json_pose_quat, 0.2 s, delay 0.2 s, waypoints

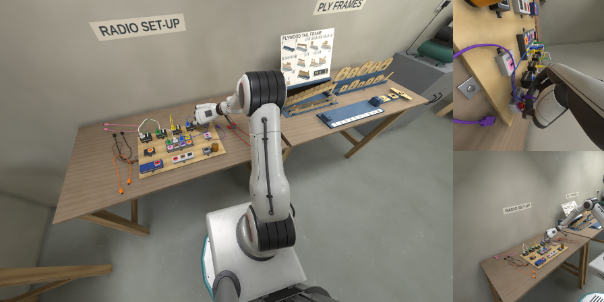R 759 116 43, 70 19 -69, -20 98 6, 0, tips 22 54 152, 27 82 155, 9 64 89, -14 61 80, -31 59 72. Base. Camera 11 138 715, 57 -14 -81, -25 -97 0
{"arm": {"position": [0.759, 0.116, 0.043], "rotation": [0.386, -0.082, 0.916, 0.067], "gripper": 0.000, "thumb": [0.022, 0.054, 0.152], "index": [0.027, 0.082, 0.155], "middle": [0.009, 0.064, 0.089], "ring": [-0.014, 0.061, 0.080], "little": [-0.031, 0.059, 0.072]}, "base": [0.000, 0.000, 0.000]}

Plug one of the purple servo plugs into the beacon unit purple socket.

{"arm": {"position": [0.758, 0.116, 0.032], "rotation": [0.381, -0.099, 0.917, 0.070], "gripper": 0.001, "thumb": [0.028, 0.073, 0.142], "index": [0.030, 0.062, 0.144], "ring": [-0.014, 0.062, 0.079]}}
